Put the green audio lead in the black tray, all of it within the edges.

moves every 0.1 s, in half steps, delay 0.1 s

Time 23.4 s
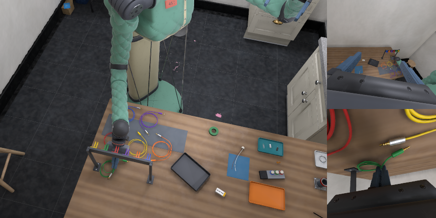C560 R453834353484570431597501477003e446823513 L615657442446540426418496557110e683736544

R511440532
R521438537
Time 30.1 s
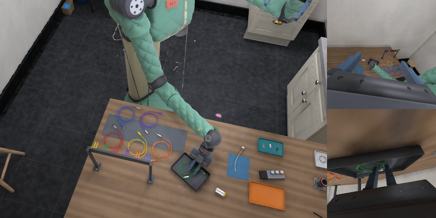C560 R553833347458571443581500441020e506820481 L615657442446540426418496557110e683736544

R504442512e501496476
R513430520e507496478
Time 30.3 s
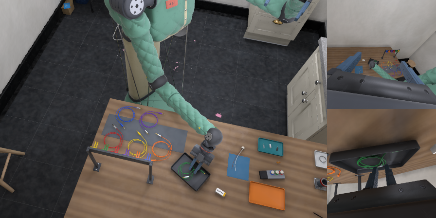C560 R553829348458571443581500441020e507820481 L615657442446540426418496557110e683736544

R521424531e511494480
R529420541e517492483
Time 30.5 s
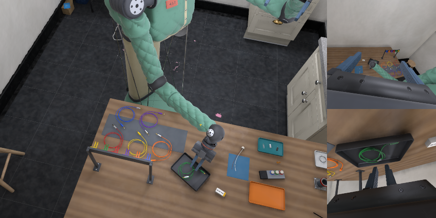C560 R555822350458571443581500441020e506820479 L615657442446540426418496557110e683736544

R532420545e515492479
R527432541e515492479
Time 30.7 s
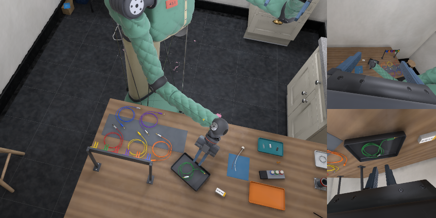C560 R558813354458571443581500441020e507819478 L615657442446540426418496557110e683736544

R517450529
R509472516
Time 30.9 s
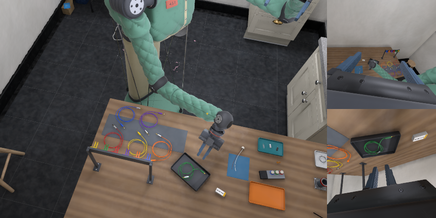C560 R562806359458571443581500441020e508819477 L615657442446540426418496557110e683736544

R502486506
hold
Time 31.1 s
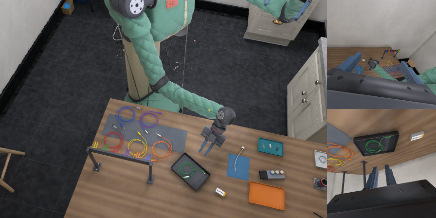C560 R563802361458571443581500441020e509818477 L615657442446540426418496557110e683736544

hold
hold
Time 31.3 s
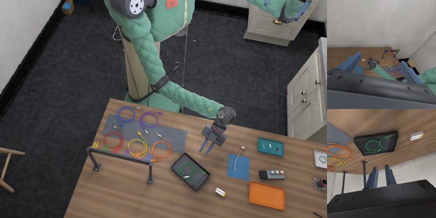C560 R563802361458571443581500441020e510818477 L615657442446540426418496557110e683735544

hold
hold
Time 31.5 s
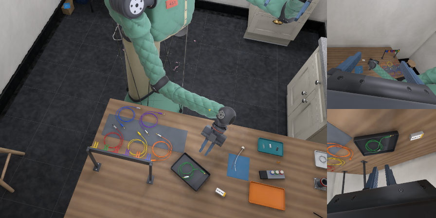C560 R563802361458571443581500441020e510818477 L615657442446540426418496557110e683735544

hold
hold
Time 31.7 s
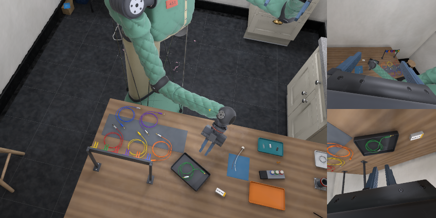C560 R563802361458571443581500441020e510818477 L615657442446540426418496557110e683735544

hold
hold
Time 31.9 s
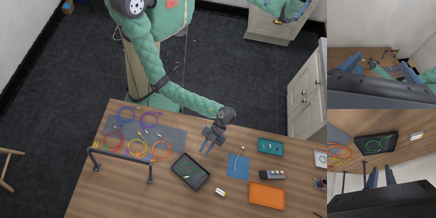C560 R563802361458571443581500441020e510818477 L615657442446540426418496557110e683735544

done
